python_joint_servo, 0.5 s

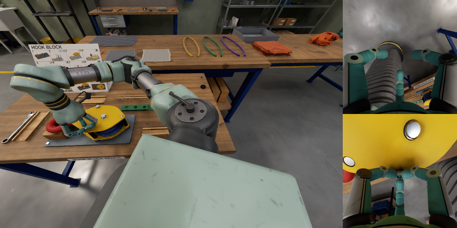R joints 79 44 -70 109 -142 132 49, 474 -222 933, 0 0 -100, -83 56 0, 12, tips 0 -15 132, 12 6 132, -11 6 132. L joints 130 68 -114 105 -115 122 -1, 415 410 1055, 0 -1 -100, 100 9 0, 57, tips 0 36 138, 32 -18 138, -32 -18 138. Torso joints 322. Base. Head -73 50. Camera 47 -72 1353, 18 -61 -77, -96 -29 0
right.servo_j([1.384, 0.764, -1.220, 1.895, -2.477, 2.297, 0.854])
right.gripper.move(0.012)
right.move_thumb(0.000, -0.015, 0.132)
right.move_index(0.012, 0.006, 0.132)
right.move_middle(-0.011, 0.006, 0.132)
left.servo_j([2.269, 1.190, -1.995, 1.841, -2.008, 2.136, -0.025])
left.gripper.move(0.057)
left.move_thumb(0.000, 0.036, 0.138)
left.move_index(0.032, -0.018, 0.138)
left.move_middle(-0.032, -0.018, 0.138)
torso.move(0.322)
base.move(0.000, 0.000, 0.000)
head.move(-1.274, 0.874)

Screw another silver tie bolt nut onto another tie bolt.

right.servo_j([1.346, 0.755, -1.176, 1.883, -2.527, 2.339, 2.018])
right.gripper.move(0.000)
right.move_thumb(0.000, -0.011, 0.130)
right.move_index(0.004, 0.001, 0.126)
right.move_middle(-0.004, 0.002, 0.127)
left.servo_j([2.265, 1.190, -1.995, 1.842, -2.007, 2.132, -0.022])
torso.move(0.323)
head.move(-1.273, 0.874)
